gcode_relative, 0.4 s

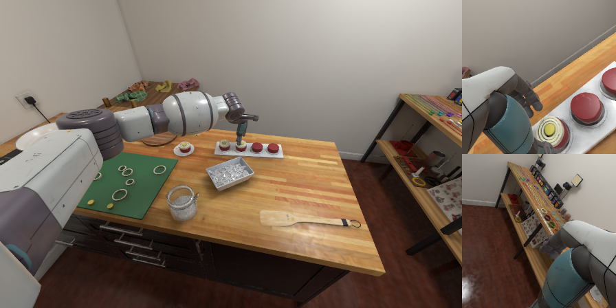R 422 -585 1307, 0 0 -100, 69 -72 0, 119, tips 21 -14 152, 30 130 154, 6 130 155. L 887 118 986, -1 0 -100, -100 3 1, 57, tips 21 -19 153, 30 -97 154, 6 -95 154. Base. Head 12 41. Camera 149 17 1525, 74 15 -66, 20 -98 0

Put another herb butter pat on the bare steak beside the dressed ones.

T2 G91 G1 X0.4 Y0.0 Z5.4 A0.0 B-0.2 C0.0 S58.0
T2 M100 (index) 0.0 0.2 1.0
